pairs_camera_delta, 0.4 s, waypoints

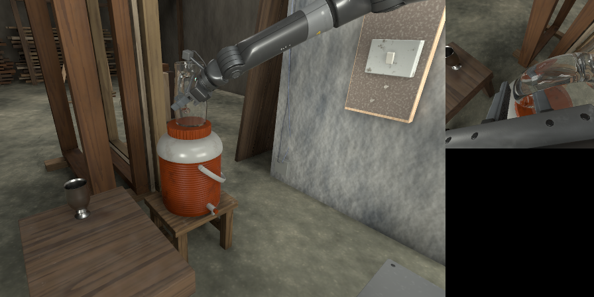R -146 -148 835, -76 40 51, 10 -70 70, 35. Camera 884, 2 -92 -40

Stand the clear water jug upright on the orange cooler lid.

position x=+62 y=-36 z=-42 rotation rx=-0.1 ry=+0.3 rz=-0.6
